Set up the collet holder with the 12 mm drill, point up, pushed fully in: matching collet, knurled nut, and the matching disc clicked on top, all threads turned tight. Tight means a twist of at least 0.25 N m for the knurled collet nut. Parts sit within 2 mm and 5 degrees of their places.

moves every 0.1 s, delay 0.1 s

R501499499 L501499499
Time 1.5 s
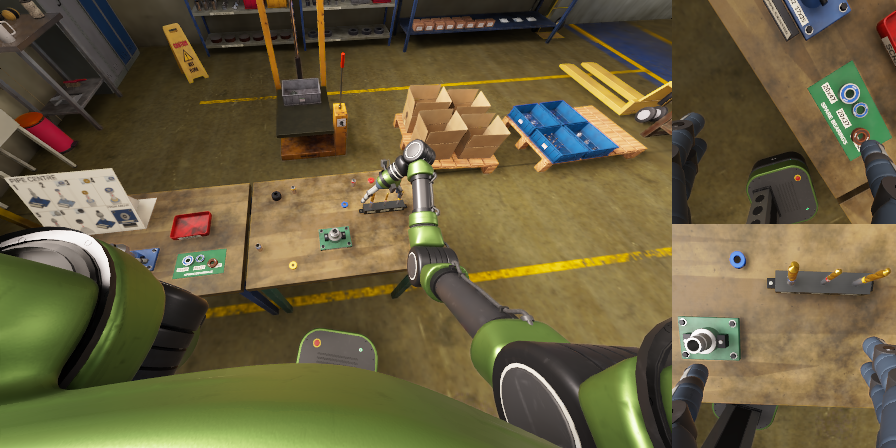C559 R545674384497599513597500525126t500425646i512574647m488574647e561631296 L326680302487599507549500587126t500575645i512426647m488426647e406643261

B500500497
B500500488
B499500475
B499500463
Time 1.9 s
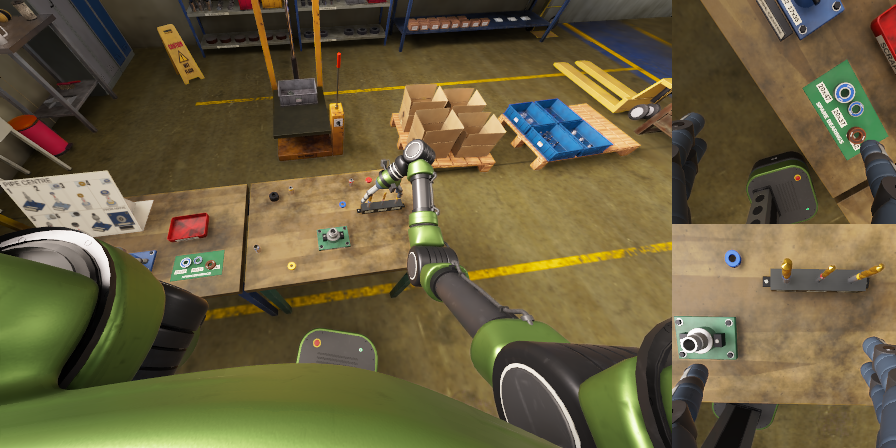C559 R546674385497599513597500525126t500425646i512574647m488574647e560631297 L326680302488599507549500587126t500575645i512426647m488426647e406643260

B499499452
B499499443
B498500436
B498500430
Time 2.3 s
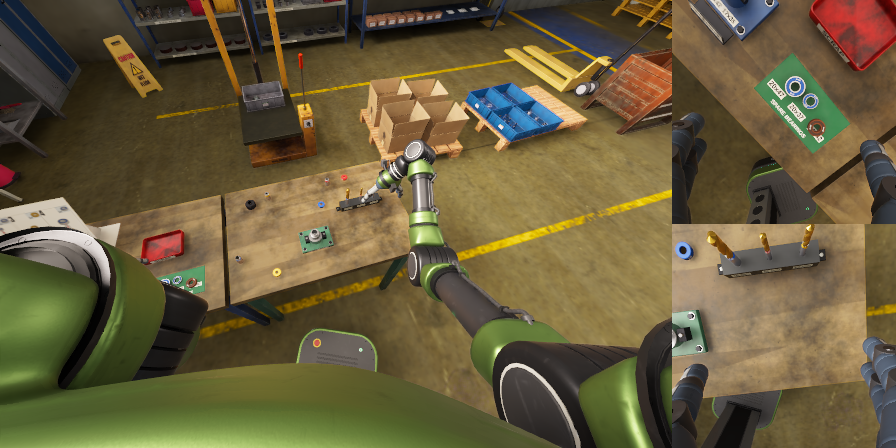C559 R546674384497599513597500525126t500425646i512574647m488574647e559631298 L326680302487599507549500587126t500575645i512426647m488426647e405643259

B498499426
B498499425
B498500425
B499500427
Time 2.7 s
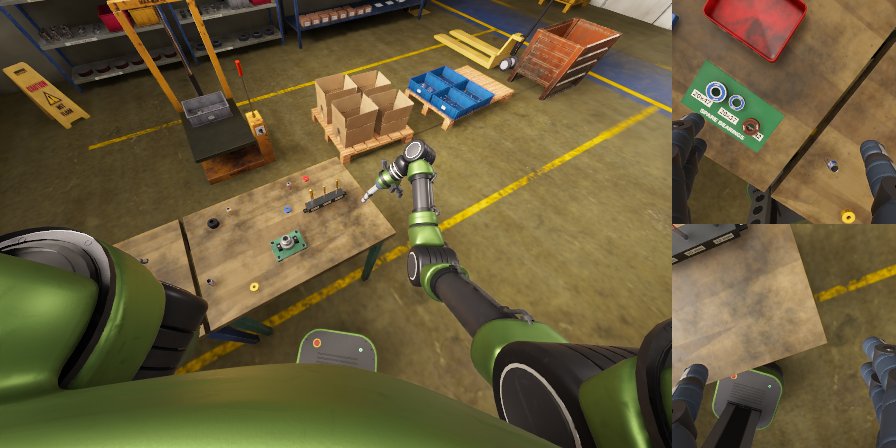C559 R546674384497599513597500525126t500425646i512574647m488574647e559631298 L326680302487599507549500587126t500575645i512426647m488426647e405643258

B499499432
B498499439
B498500447
B499500457
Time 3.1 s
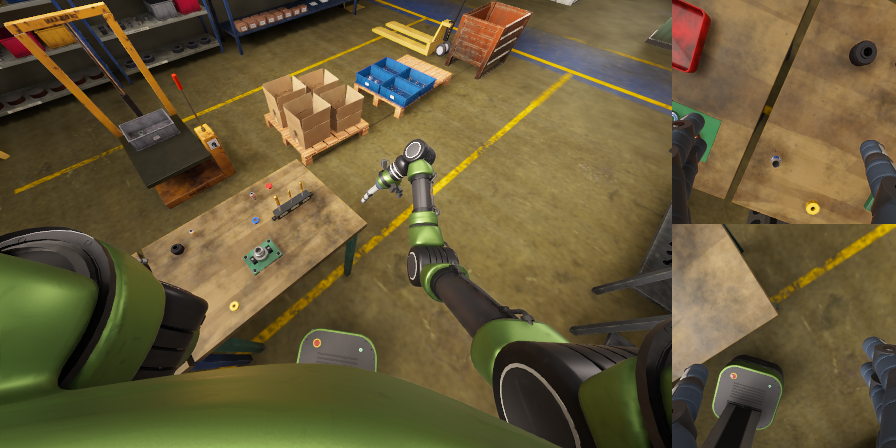C560 R545674384497599513597500525126t500425646i512574647m488574647e559631297 L326680302487599507549500587126t500575645i512426647m488426647e405642259

B500500468
B500500480
B500500492
hold
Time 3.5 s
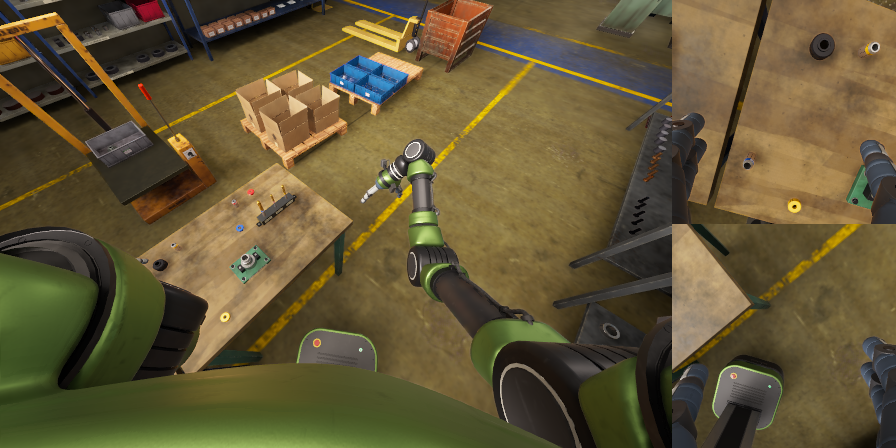C559 R545674384497599513597500525126t500425646i512574647m488574647e560631296 L326680302487599507549500587126t500575645i512426647m488426647e406642261

hold
hold
hold
hold
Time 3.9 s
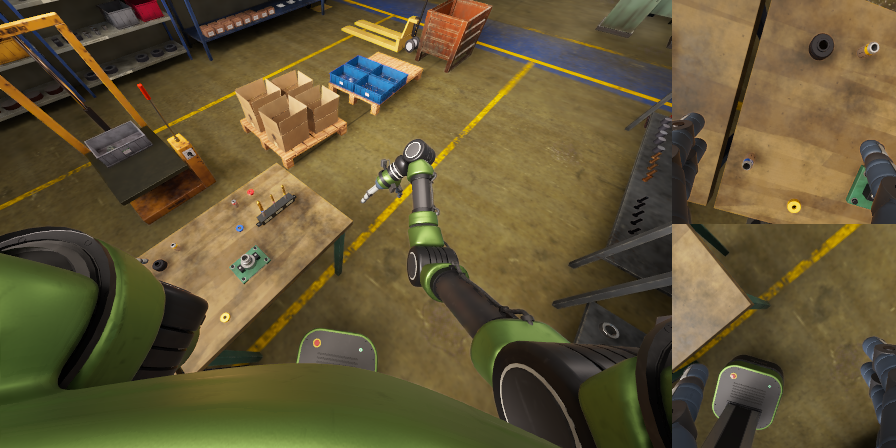C559 R545674384497599513597500525126t500425646i512574647m488574647e561631296 L326680302487599507549500587126t500575645i512426647m488426647e406643261

hold
hold
R501501499 L501501499
R501506498e500505501 L501505499e500506501
R501513498e500513501 L501512498e500514501
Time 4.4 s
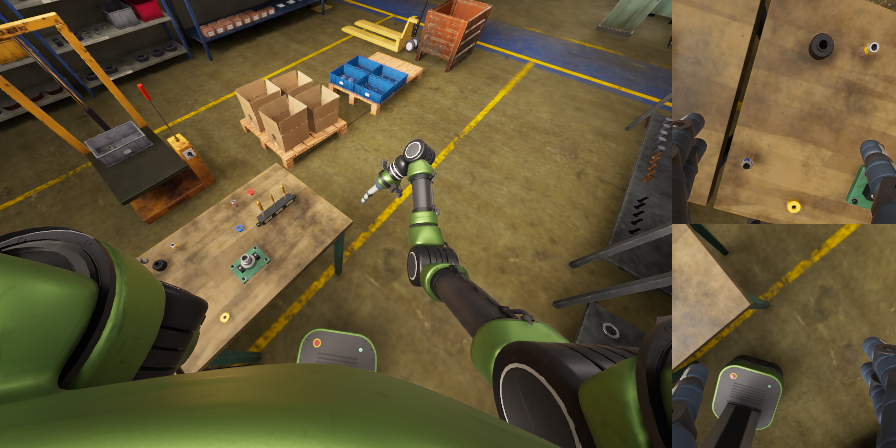C559 R545674384497599513597500525126t500425646i512574647m488574647e561631296 L326680302487599507549500587126t500575645i512426647m488426647e406642261

R501521498e500521501 L501521498e500521501
R501527499e500524501 L501527499e500525500
R501530499e500525501 L501530499e500526500
R501529499e500525501 L501529499e500526500
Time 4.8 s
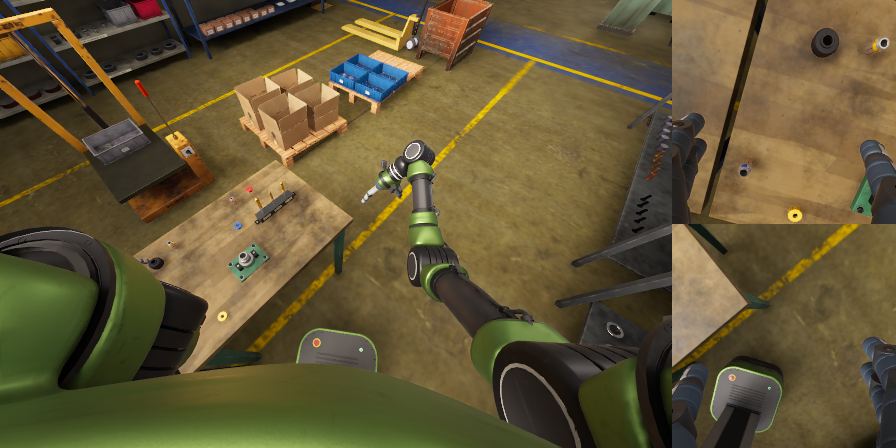C559 R545675384497599513597500525126t500425646i512574647m488574647e561630296 L326681302487599507549500587126t500575645i512426647m488426647e406642261

R501526499e500525501 L501526499e500526500
R501525499e500525501 L501525499e499526501
R501524498e500525501 L501524499e499526501
R500524498e500525501 L501524499e499526501
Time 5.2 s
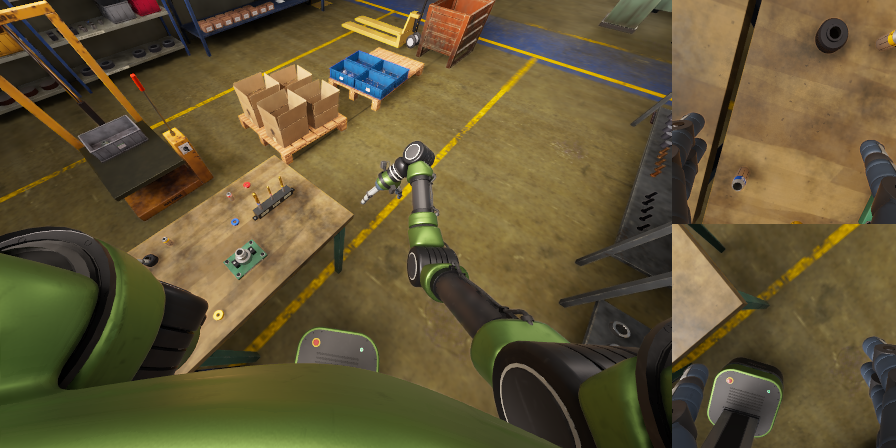C559 R546676385497599513597500525126t500425646i512574647m488574647e561630296 L326682302487599507549500587126t500575645i512426647m488426647e406642261

R500525499e500525501 L501524499e499526501
R500525499e500525501 L501524499e499526501
R501525499e500525501 L501525499e499526500
R501525499e500525501 L500525499e499526500
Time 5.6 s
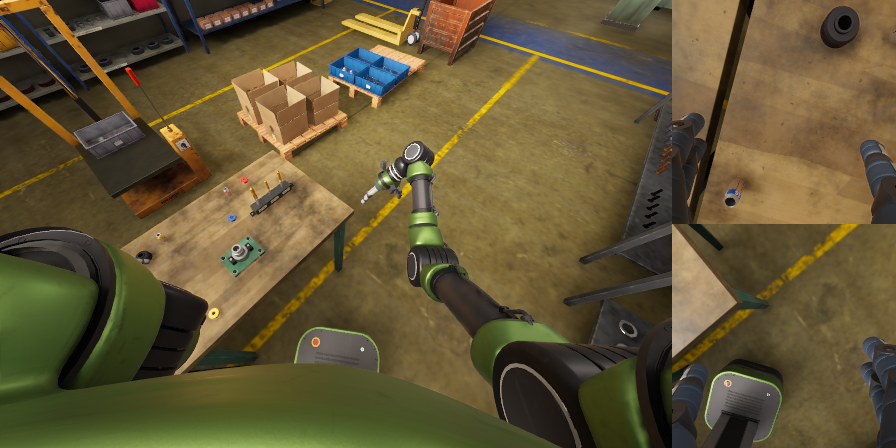C559 R545676384497599513597500525126t500425646i512574647m488574647e561630296 L326681302487599507549500587126t500575645i512426647m488426647e406642261

R501522499e500525501 L501522498e499526501
R501517499e500522502 L501516498e498523501
hold
hold
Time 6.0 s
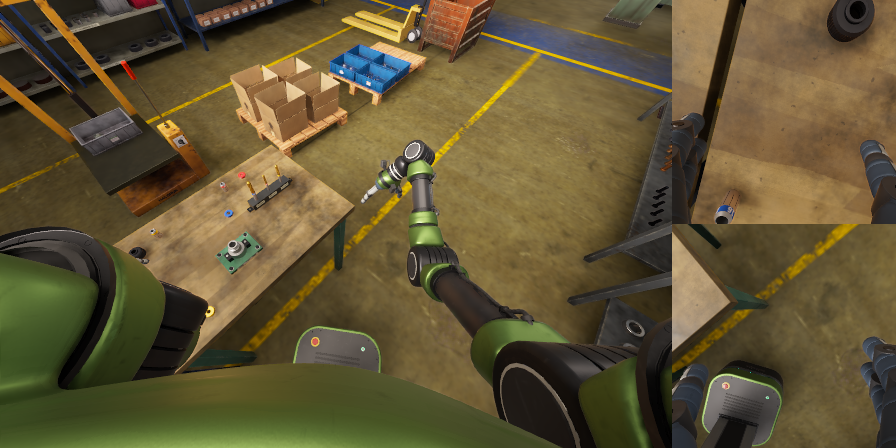C560 R545674384497599513597500525126t500425646i512574647m488574647e561630296 L326680302487599507549500587126t500575645i512426647m488426647e406642261

hold
R501500498
hold
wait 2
L498499511500497499500t500491500i500509500m500509500
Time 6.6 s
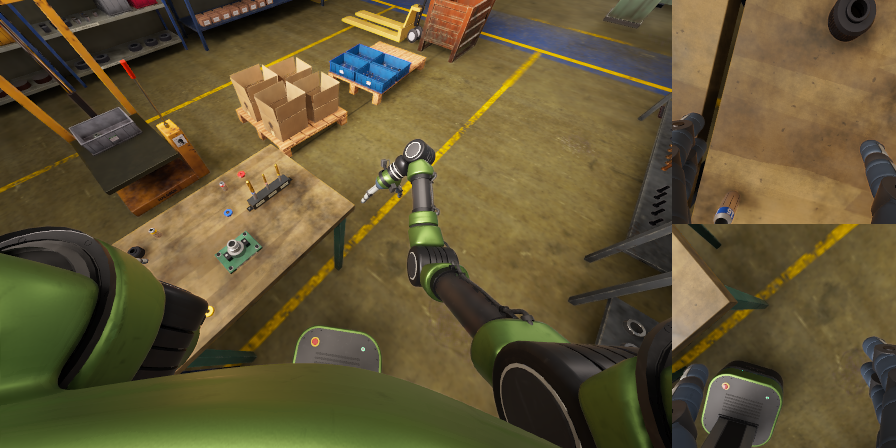C559 R545674384497599513597500525126t500425646i512574647m488574647e561631296 L326680302487599507549500587126t500575645i512426647m488426647e406643261

L495499524500494499500t500488500i500512500m500512500
L492498539500490498500t500489500i500511500m500511500
L490497548499487497500t500489499i500511499m500511499
L488497557499485496500t500489500i500511500m500511500
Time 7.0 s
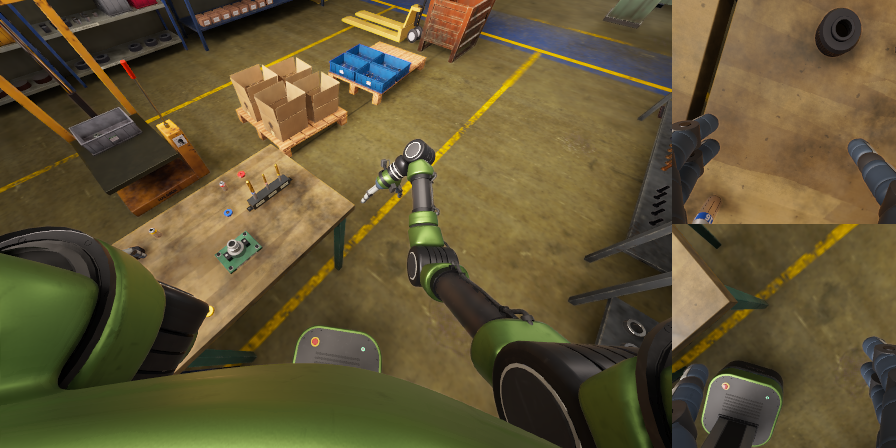C559 R545674385497599513597500525126t500425646i512574647m488574647e561631296 L324680311489599506542500591108t500563646i512438647m488438647e404641264

L488496563499484496500t500489500i500511500m500511500
L488496566499483496500t500488500i500512500m500512500
L489495566500482496500t500489500i500512500m500512500
L490495563500483496500t500489500i500512500m500512500
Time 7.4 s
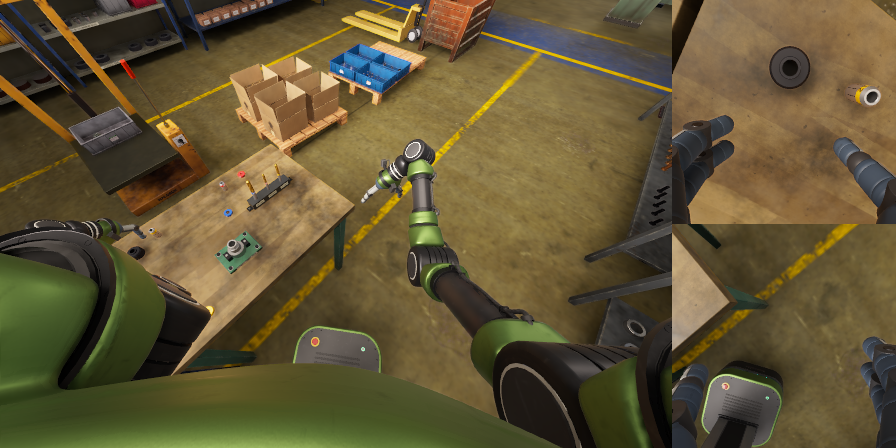C560 R545674384497599513597500525126t500425646i512574647m488574647e561631296 L319679332494600502524500597081t500550646i512452647m488452647e397634274

L491495558500484496500t500488500i500512500m500512500
L493495548500487496500t500488500i500512500m500512500
L495495538500489497500t500488500i500512500m500512500
L498496523t500495500i500503500m500503500
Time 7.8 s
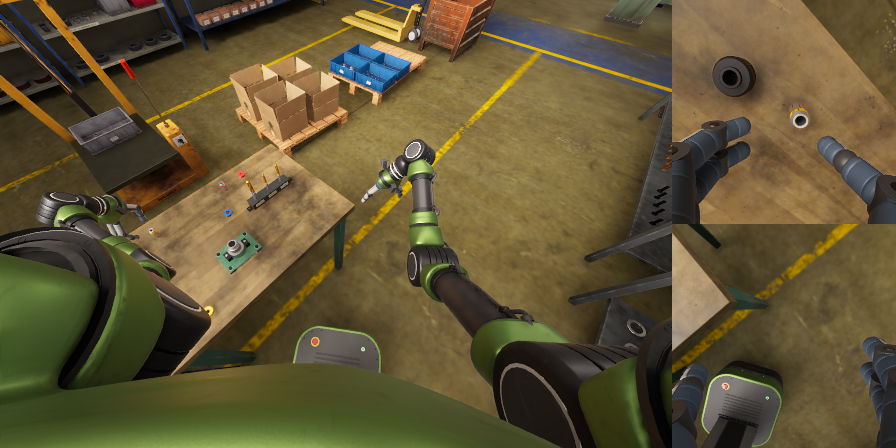C560 R546674384497599513597500525126t500425646i512574647m488574647e561631296 L316678352499600500506500600053t500536646i512466647m488466647e390623286

Lt500491498i500507499m500507499
Lt500496500i500504500m500504500
Lt500492498i500507499m500507499
Lt500481494i500515496m500515496
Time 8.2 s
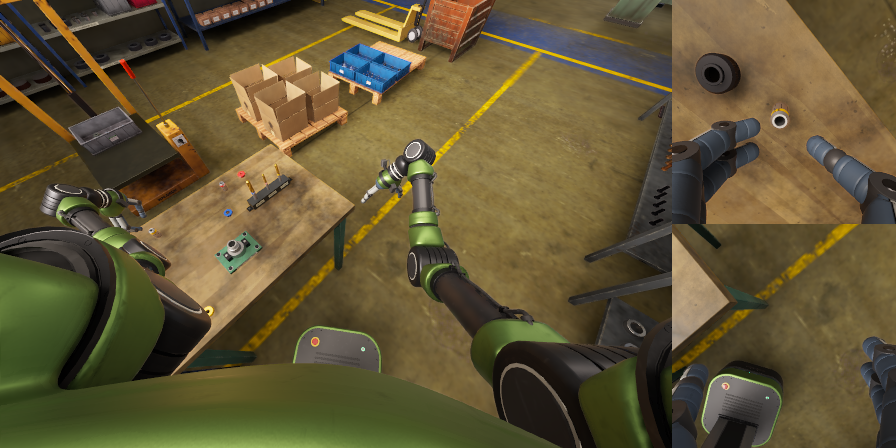C560 R546674384497599513597500525126t500425646i512574647m488574647e561631296 L316677356500600500502500600038t500528645i512472646m488472646e388619290

Lt500497500i500503500m500503500
Lt500505502i500498501m500498501
hold
L501498498
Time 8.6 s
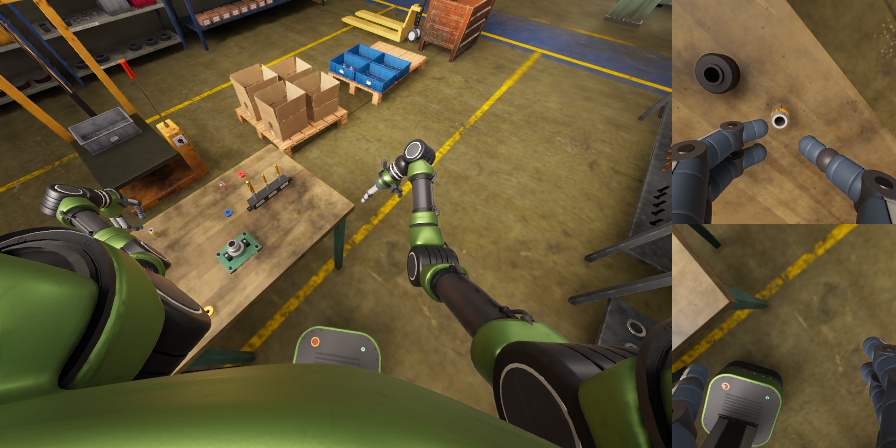C560 R546674384497599513597500525126t500425646i512574647m488574647e561631296 L316677356500600500502500600029t500523645i512477646m488477646e388619290

hold
hold
L501498498
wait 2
L502502498500499500500
L503506498
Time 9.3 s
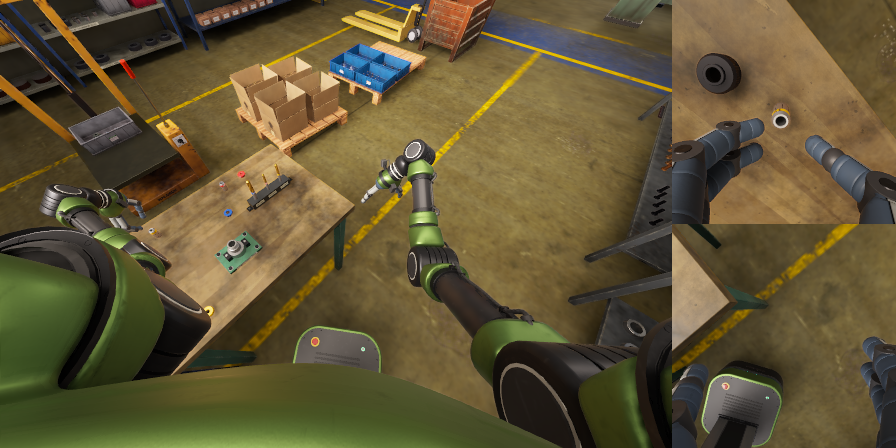C560 R546674384497599513597500525126t500425646i512574647m488574647e561631296 L316677356500600500502500600035t500527645i512475646m488475646e388619290

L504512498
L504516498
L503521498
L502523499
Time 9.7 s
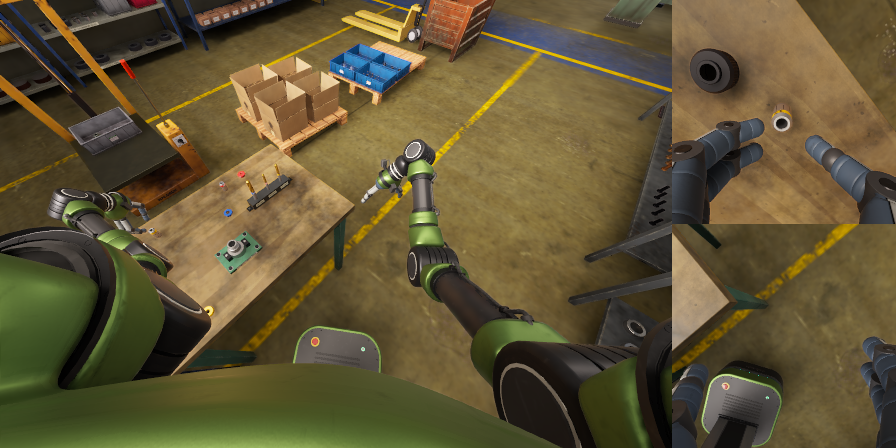C560 R546674384497599513597500525126t500425646i512574647m488574647e561631296 L317682356500600500501500600035t500527645i512475646m488475646e388620290

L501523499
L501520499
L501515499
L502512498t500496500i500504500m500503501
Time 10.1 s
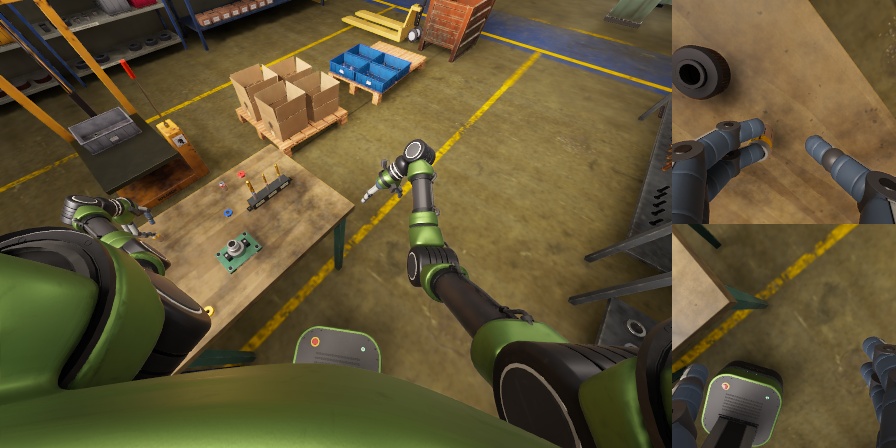C560 R545674384497599513597500525126t500425646i512574647m488574647e561631296 L316689356500600500501500600034t500527645i512475646m488476645e387619290

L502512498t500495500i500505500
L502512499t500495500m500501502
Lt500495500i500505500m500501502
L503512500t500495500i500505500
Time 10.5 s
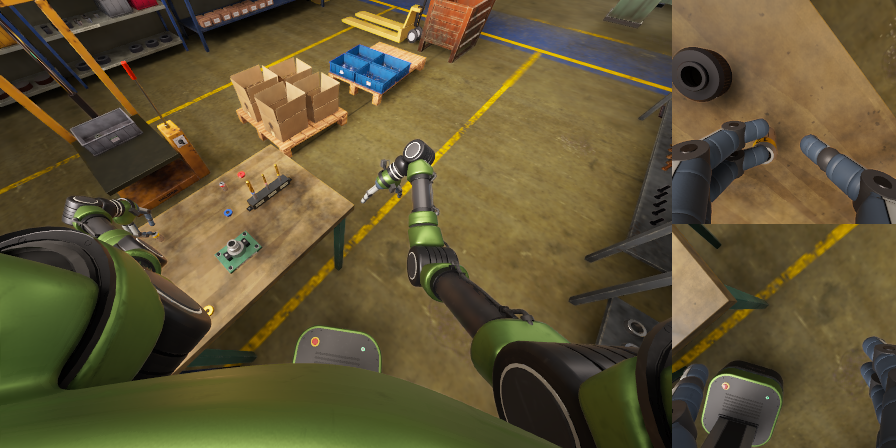C559 R545674385497599513597500525126t500425646i512574647m488574647e560631297 L315689357500600500501500600025t500522645i512479646m488481643e385617292

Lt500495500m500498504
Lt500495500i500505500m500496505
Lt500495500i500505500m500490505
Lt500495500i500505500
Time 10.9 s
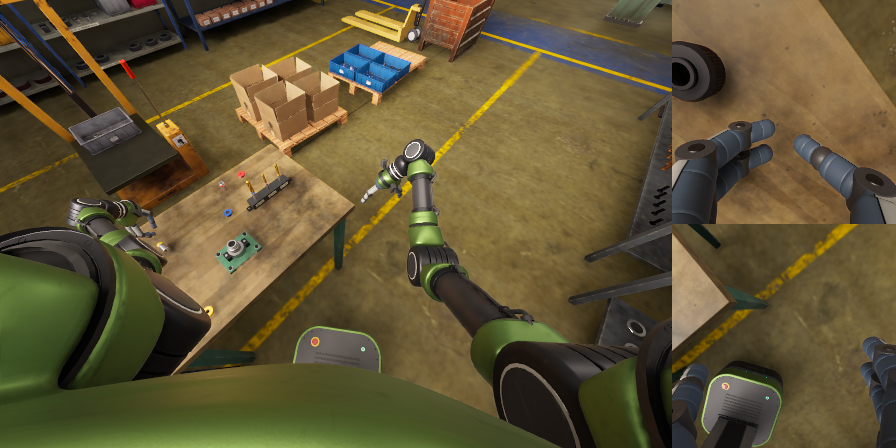C560 R545674384497599513597500525126t500425646i512574647m488574647e561631296 L317693356501600500501500600015t500516645i512485646m488483646e386617291

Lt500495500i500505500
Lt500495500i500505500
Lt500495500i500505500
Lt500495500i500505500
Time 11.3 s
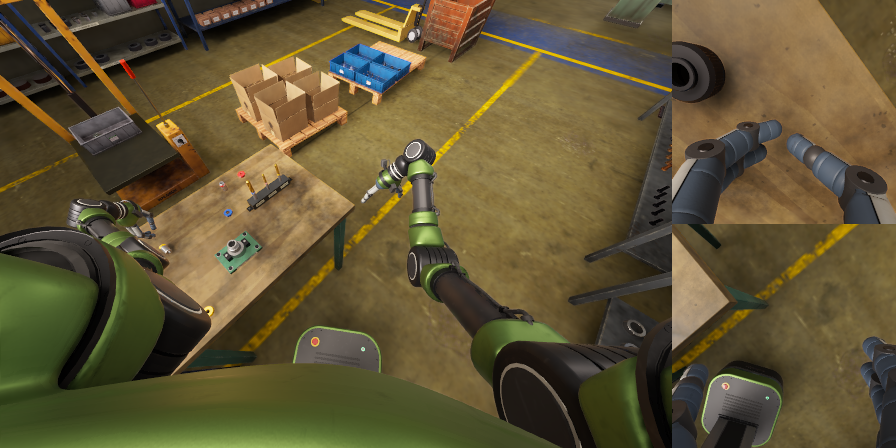C560 R546674384497599513597500525126t500425646i512574647m488574647e561631296 L317692356500600500501500600009t500510646i512490647m488478646e387618291

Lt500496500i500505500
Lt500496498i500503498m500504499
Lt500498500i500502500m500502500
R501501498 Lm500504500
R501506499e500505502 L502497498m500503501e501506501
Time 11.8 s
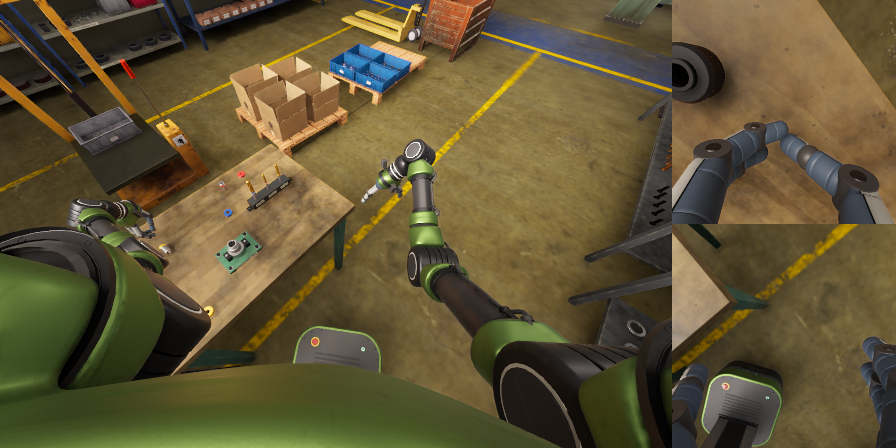C560 R546674384497599513597500525126t500425646i512574647m488574647e561631296 L317693356500600500501500600001t500505645i512495646m488480646e387618291

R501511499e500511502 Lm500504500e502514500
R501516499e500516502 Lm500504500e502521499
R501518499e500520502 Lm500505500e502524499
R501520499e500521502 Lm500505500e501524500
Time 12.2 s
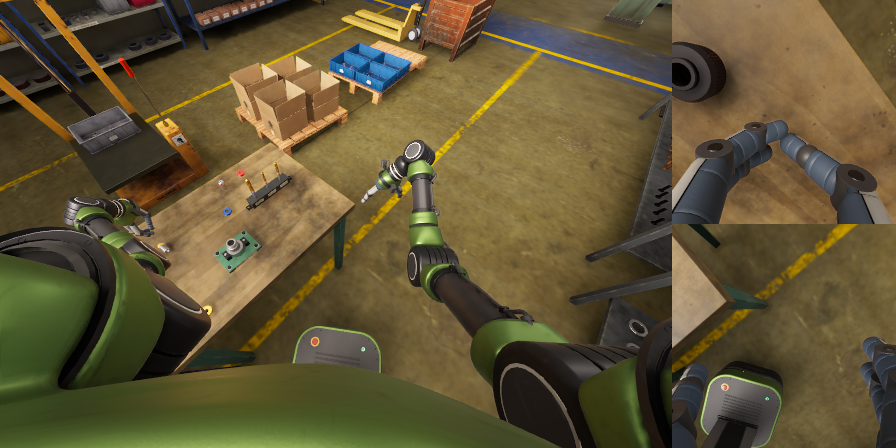C560 R546674384497599513597500525126t500425646i512574647m488574647e561631296 L317689356500600500501500600000t500505646i512495647m488484646e388619290

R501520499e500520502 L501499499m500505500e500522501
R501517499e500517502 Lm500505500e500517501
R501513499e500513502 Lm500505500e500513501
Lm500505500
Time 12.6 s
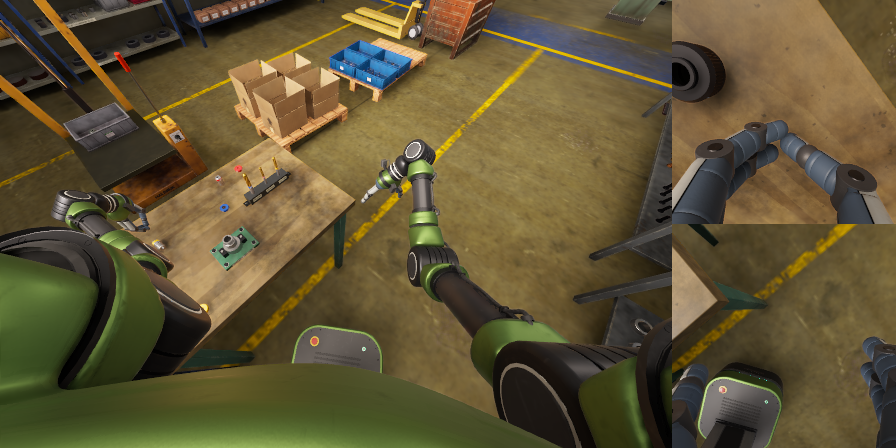C560 R546674384497599513597500525126t500425646i512574647m488574647e561631296 L317682356500600500501500600000t500505646i512495647m488489647e389620290

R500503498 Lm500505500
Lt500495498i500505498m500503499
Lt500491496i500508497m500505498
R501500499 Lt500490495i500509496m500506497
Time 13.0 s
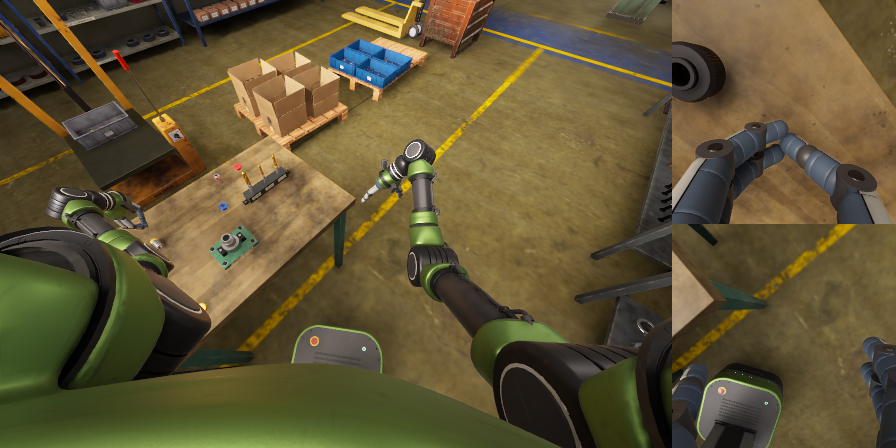C560 R545674384497599513597500525126t500425646i512574647m488574647e561631296 L317680356500600500501500600000t500505646i512495647m488494647e389620290

Lt500496498i500504498m500502499
Lt500500499i500501500m500499500
hold
Lt500499499i500502499
L501499498
L503498496499503499500t500505501i500496500m500495500
L504496493499507497500t500517502i500483501m500484501
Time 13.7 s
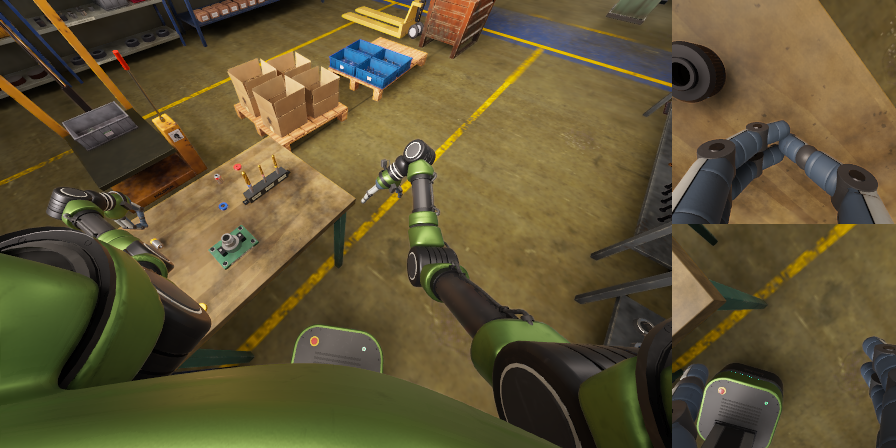C560 R546674384497599513597500525126t500425646i512574647m488574647e561631296 L317680356500600500501500600000t500504645i512496646m488494646e389620290

L507494489498512495500t500524501i500480500m500478501
L508494486498516494500t500522500i500478500m500481500
L510493485498518493500
L511493483498520493500
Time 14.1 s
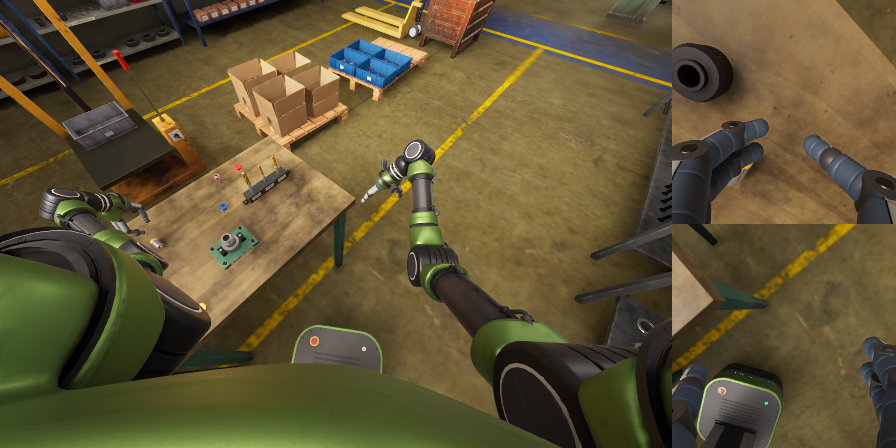C560 R546674384497599513597500525126t500425646i512574647m488574647e561631296 L319679352505600498516502599036t500528646i512476647m488474647e387618289

L512492482498521492500
L513491482498521492500
L512492482498520492500
L512492484498519493500
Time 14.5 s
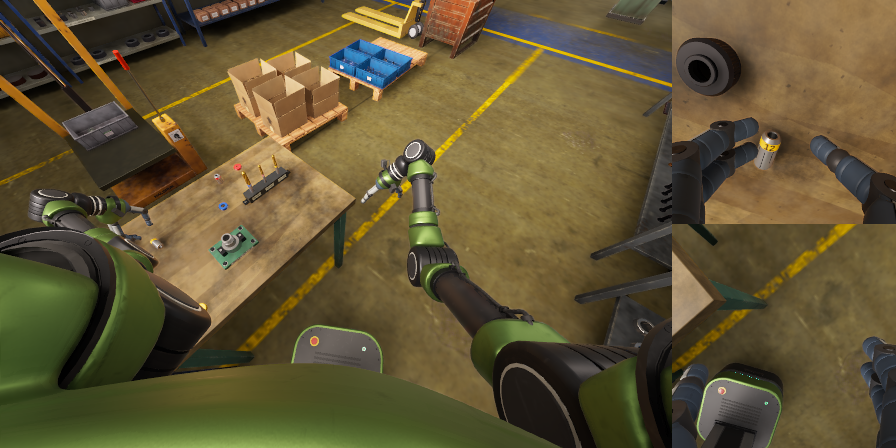C560 R546674384497599513597500525126t500425646i512574647m488574647e561631296 L323677346513599493540501592044t500531646i512470647m488470646e383614289

L510494486498516494500
L509494488498513495500
hold
hold
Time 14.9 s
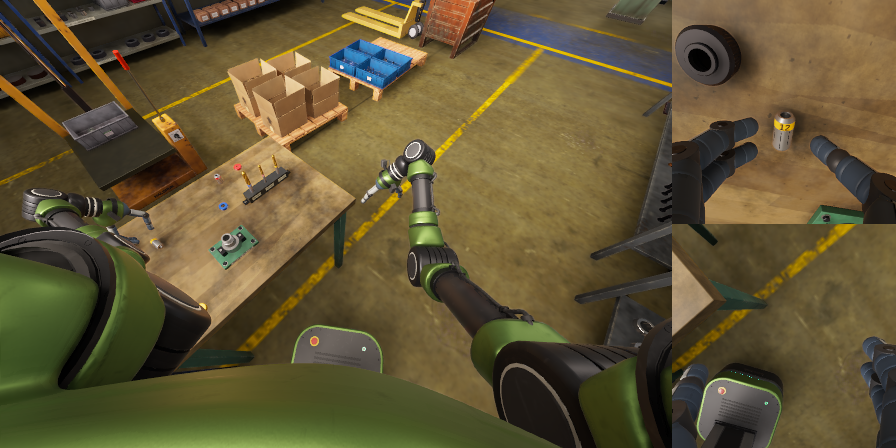C560 R546674384497599513597500525126t500425646i512574647m488574647e561631296 L326675342518598488556500583044t500531646i512470647m488470646e380611290

hold
hold
L503502498
L506507497
L509514496
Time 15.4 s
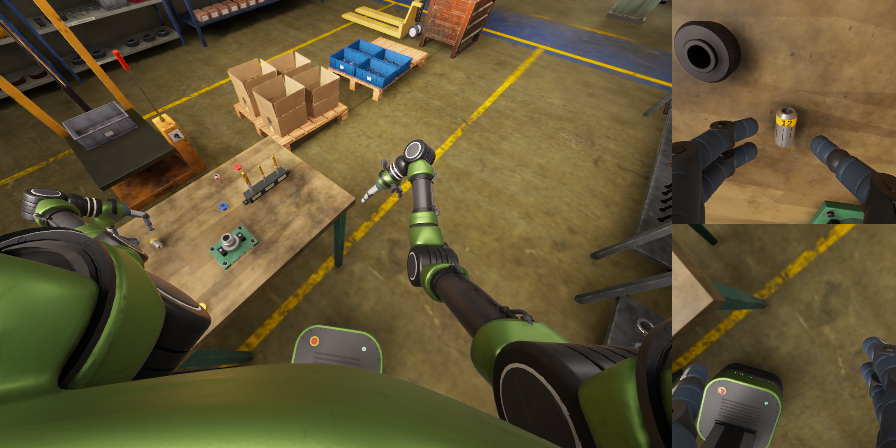C560 R546674384497599513597500525126t500425646i512574647m488574647e561631296 L327675342519597487557500582044t500531646i512470647m488470646e380610290

L510518495
L509521495
L507520496
L505517496
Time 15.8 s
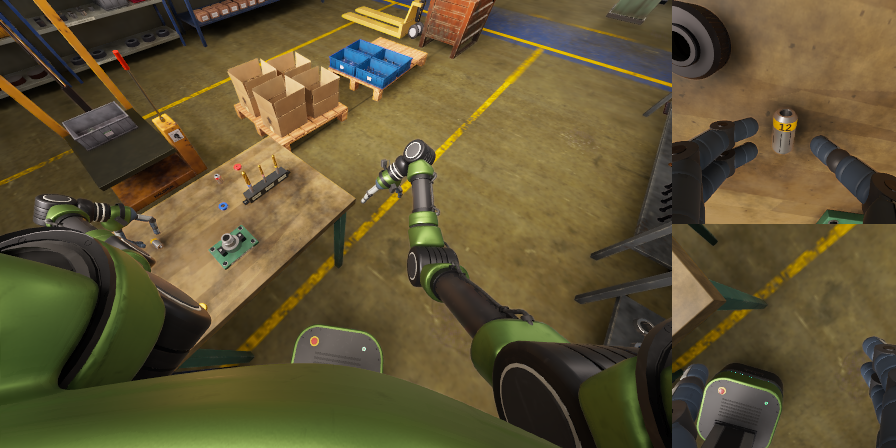C560 R546674384497599513597500525126t500425646i512574647m488574647e561631296 L329681340519597487557500582044t500531646i512470647m488470646e382614289

L504513497
L503507498
L502504498
hold
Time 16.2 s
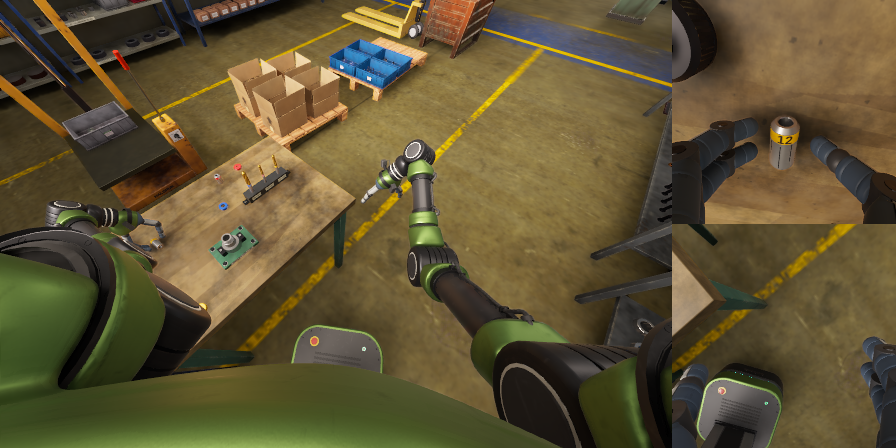C560 R546674384497599513597500525126t500425646i512574647m488574647e561631296 L330686340519597487557500582044t500531646i512470647m488470646e383614289

hold
hold
Lt500495500i500505500m500505500
hold
Lt500495500i500505500
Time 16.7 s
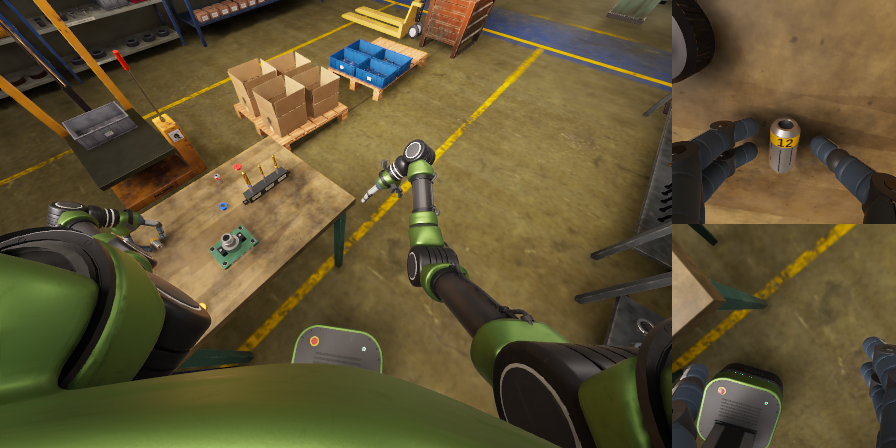C560 R546674384497599513597500525126t500425646i512574647m488574647e561631296 L330687340519597487557500582043t500531646i512471647m488471646e383614289

Lt500495500i500505500m500505500
Lt500495500i500505500m500504500
Lt500495500i500505500m500504500
Lt500495500i500505500m500504500
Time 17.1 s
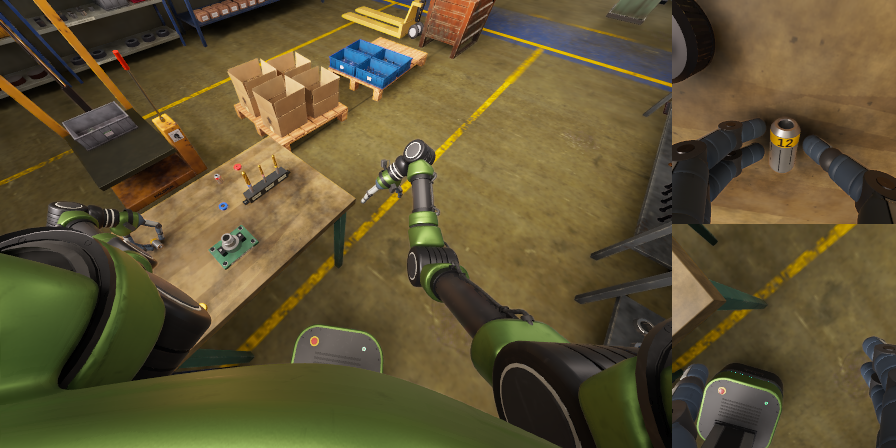C560 R546674384497599513597500525126t500425646i512574647m488574647e561631296 L330687340519597487557500582030t500524645i512477647m488477646e383614289

Lt500495500i500505500m500504500
Lt500495500i500505500m500504500
Lt500500499i500501500m500504500
Lt500501499m500501500
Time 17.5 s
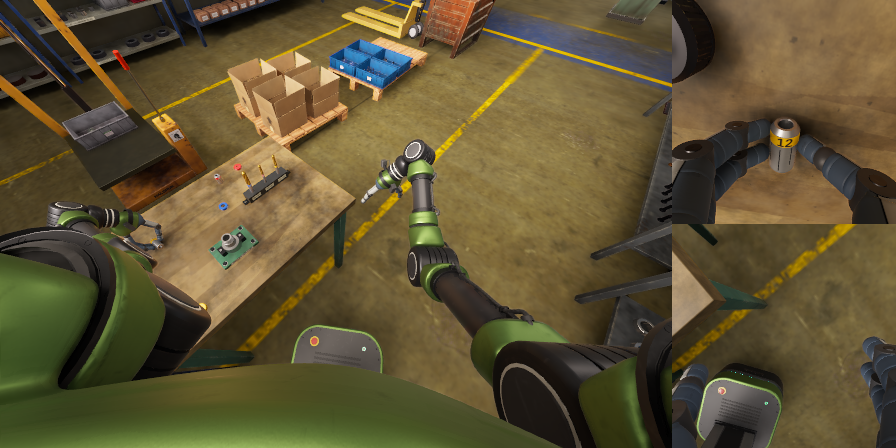C560 R546674384497599513597500525126t500425646i512574647m488574647e561631296 L330687340519597487557500582021t500519646i512481647m488481646e383614289

Lt500491497i500507497m500505498
Lt500482494i500513495m500510496
Lt500477490i500518493m500515494
Lt500479491
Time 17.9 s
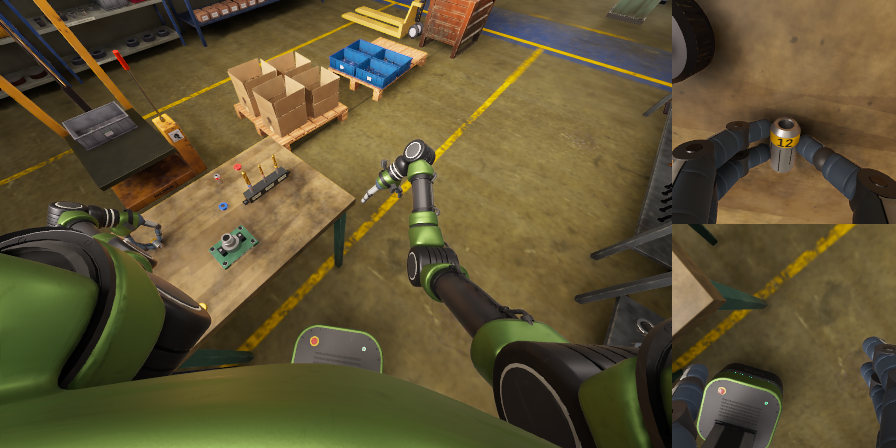C560 R546674384497599513597500525126t500425646i512574647m488574647e561631296 L330687340519597487557500582019t500518645i512482647m488482646e383614289

Lm500516494
Lt500481492i500518493
hold
hold
L501494499
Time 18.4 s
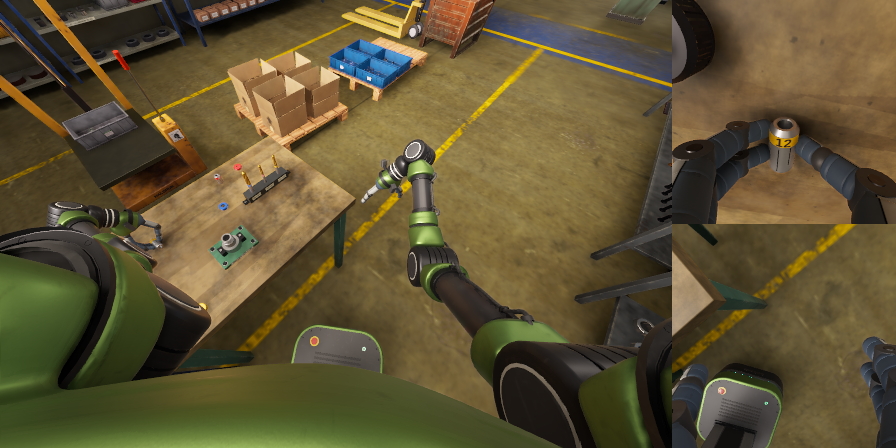C560 R546674384497599513597500525126t500425646i512574647m488574647e561631296 L330687340519597487557500582018t500517644i512482647m488482646e383614289

L501491499501500501500
L500489500503500504500
L499489501505500507500
L499489501507500511500
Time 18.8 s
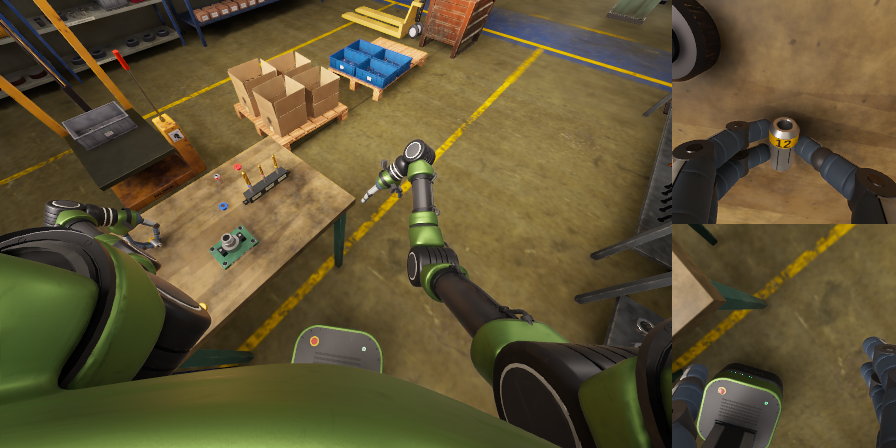C560 R546674384497599513597500525126t500425646i512574647m488574647e561631296 L330685340516598489557500582017t500517644i512482647m488483646e384616288

L499490502510499514500
L500491502512499516500
L500492502513499518500
L501493501513499519500
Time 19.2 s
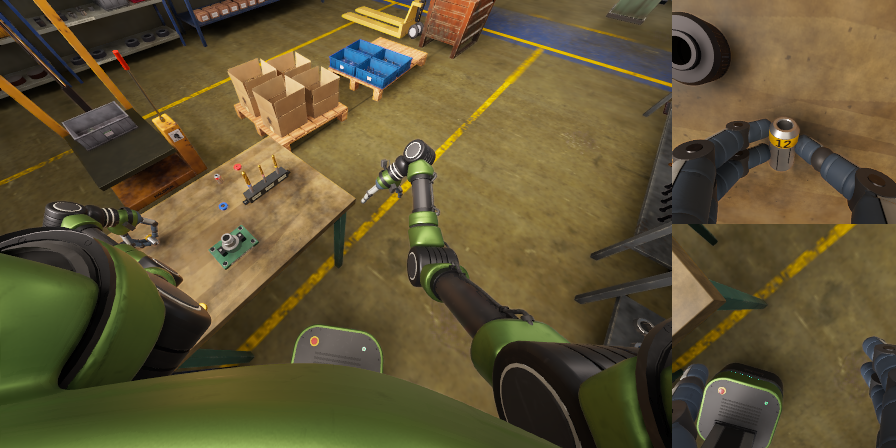C560 R546674384497599513597500525126t500425646i512574647m488574647e561631296 L329682341500600501556500583017t500517644i512482647m488483646e392627283

L502494501513499520500
L503495501513499520500
L504496501514499520500
L505496501514499520500
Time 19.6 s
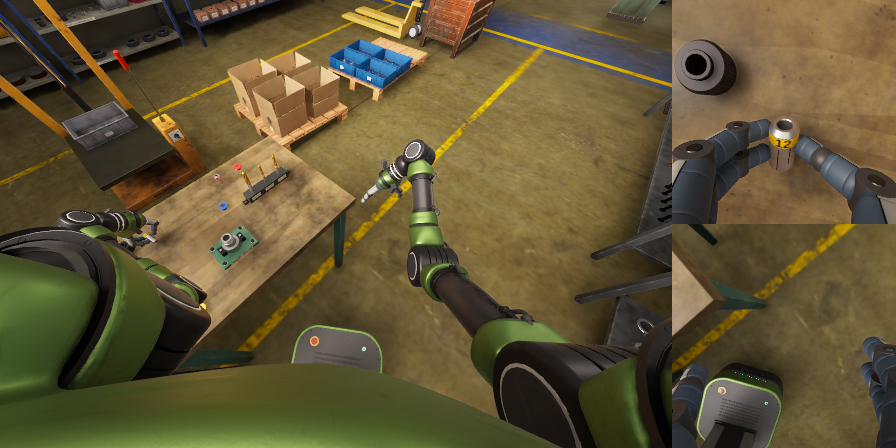C560 R546674384497599513597500525126t500425646i512574647m488574647e561631296 L329680343476596516555500583017t500517644i512482647m488483646e404638276

L505497501514499520500
L506497501513499520500
L506498500513499520500
L507499500513499520500
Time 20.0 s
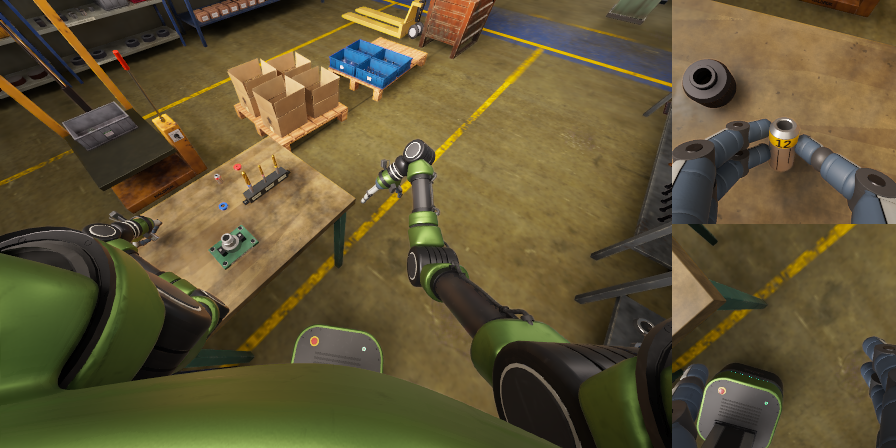C560 R545674384497599513597500525126t500425646i512574647m488574647e561631296 L329679344454584530554500584017t500517644i512482647m488483646e417646269

L507500500514499521500
L507500500514499521500
L507501500513499521500
L507500500513498520500
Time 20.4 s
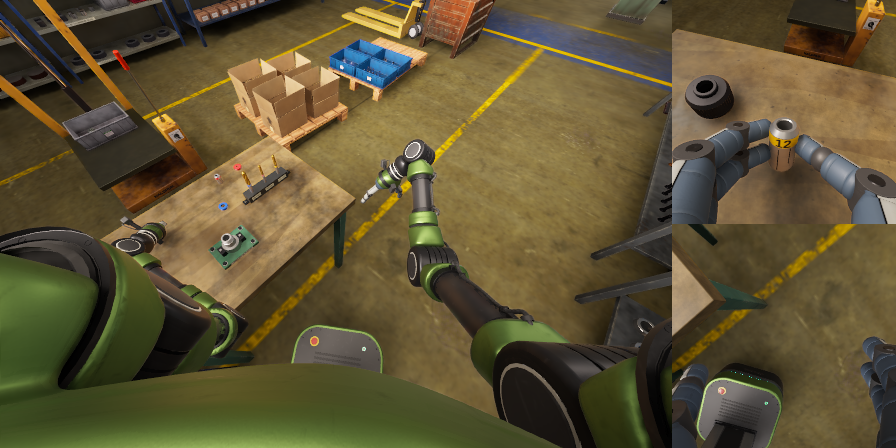C560 R545674384497599513597500525126t500425646i512574647m488574647e560631296 L331679345436564541554500584017t500517644i512482647m488483646e429651262

L508501500513498520500
L508500500512498520500
L508500500511498519500
L507498500509497516500
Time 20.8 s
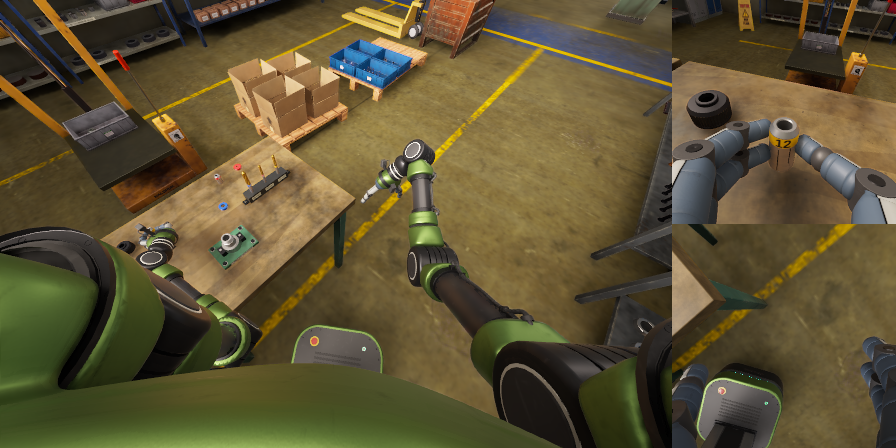C559 R545674384497599513597500525126t500425646i512574647m488574647e560631296 L333679346422541547552500585017t500517644i512482647m488483646e438653257

L506499499507497513500
hold
hold
L501498499
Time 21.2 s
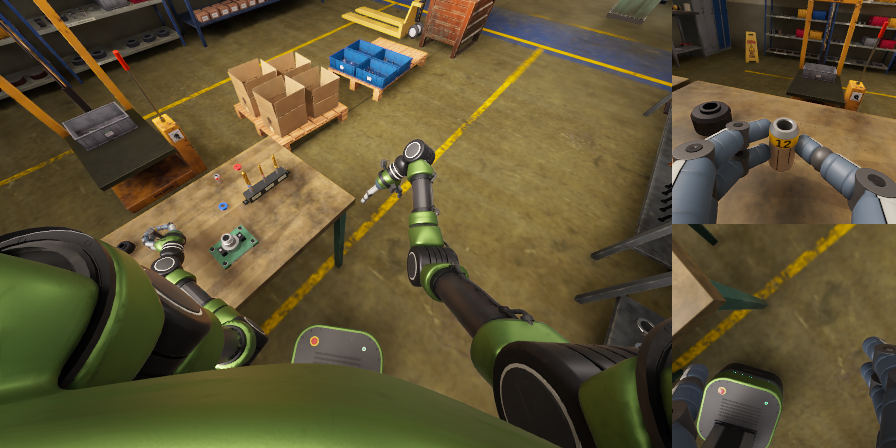C559 R545674384497599513597500525126t500425646i512574647m488574647e560631296 L334679346416526548549500587017t500517644i512482647m488483646e442653254

L501498499500500501500
hold
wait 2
L500502499500500499500
L500504500499500498500
